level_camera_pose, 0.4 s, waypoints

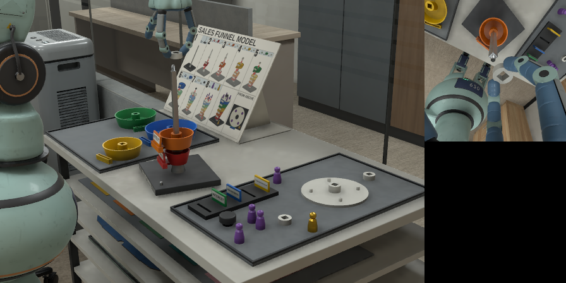R -98 288 1404, 1 100 0, 57 -1 -82, 88, tips 0 -112 126, 20 9 149, -20 9 149. Base. Camera 1389, -1 34 94, 100 3 0
R476572601501600500557499418088t500500500i500500500m500500500 B500500500

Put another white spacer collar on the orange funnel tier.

R474575604502600498557497418073i493499498m508499498
